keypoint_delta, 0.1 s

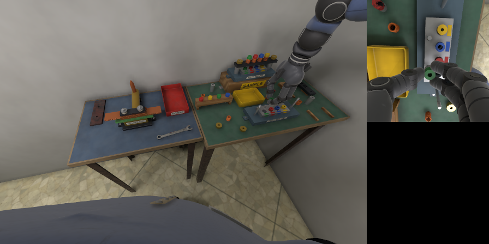R 412 452 477, 1 100 1, 19 0 -98, 7, tips 0 -16 177, 15 14 178, -15 14 178. Base. Camera 555, 0 80 60, 100 1 0

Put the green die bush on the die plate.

R485513479501501491499500506t500508497i500493497m500494498 B500500500
